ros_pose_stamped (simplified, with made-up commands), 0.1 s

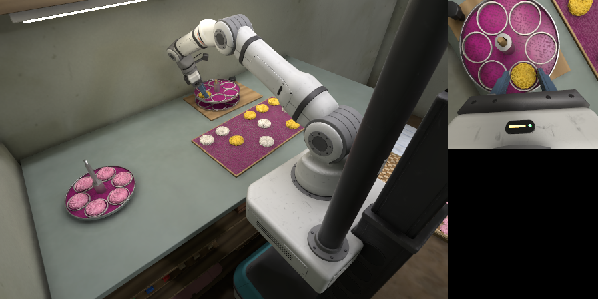R 742 -47 877, -16 -39 -91, -92 40 0, 61. Base. Camera -183 499 1469, 61 -42 -67, -60 -80 -4
pose: {position: {x: 0.7420, y: -0.0474, z: 0.8772}, orientation: {x: 0.536, y: -0.816, z: 0.119, w: 0.177}}
gripper: {position: 0.0609}
base: {forward: 0.0000, left: 0.0000, turn_left: 0.000}

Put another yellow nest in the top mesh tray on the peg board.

pose: {position: {x: 0.7413, y: -0.0475, z: 0.8848}, orientation: {x: 0.537, y: -0.816, z: 0.119, w: 0.177}}
gripper: {position: 0.0679}
